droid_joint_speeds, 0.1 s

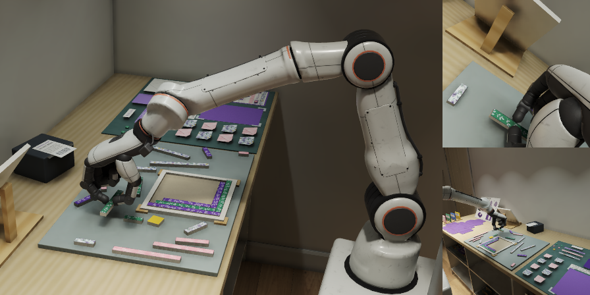R joints -15 13 101 -21 33 10, 686 164 53, 1 -1 -100, 100 10 1, 1, tips 25 49 155, 26 78 157, 9 63 90, -14 60 80, -31 59 73. Torso joints 321. Base. Camera 100 1226 782, 26 -86 -43, -95 -32 6

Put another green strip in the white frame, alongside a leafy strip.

[0.34, -0.62, 0.73, 0.44, -0.18, -0.57, 1.00, -0.010, 0.000, 0.001, 0.000, 0.000, 0.000, 0.000, 0.006, -0.010, 0.000, 0.000, 0.000, 0.000, 0.000, 0.000, 0.000, 0.000, 0.000, 0.00]
